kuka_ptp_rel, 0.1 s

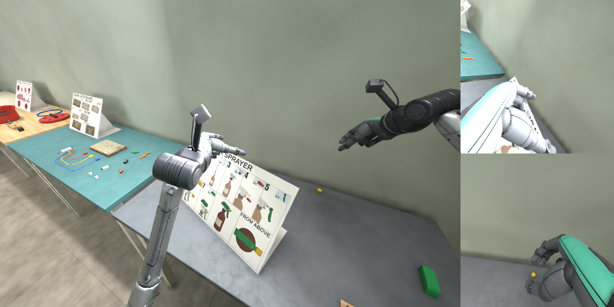R joints 46 56 -21 100 52 -81 66, 571 -336 1176, 23 41 -88, 81 -58 -5, 32, tips 15 23 125, 23 70 125, 6 71 126, -10 40 66, -22 39 59. L joints 14 -3 -21 132 -10 -74 84, 502 36 1204, 59 -71 -39, -77 -64 0, 63, tips 14 6 125, 15 -100 126, 6 -43 74, -10 -40 66, -21 -39 60. Torso joints 368. Base. Camera 100 6 1445, 82 6 -56, 7 -100 0

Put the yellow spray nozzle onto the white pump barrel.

R: PTP_REL {A1 1.85, A2 -2.44, A3 -3.58, A4 -4.55, A5 -2.90, A6 0.52, A7 -4.11}
R: GRIP(32.6)
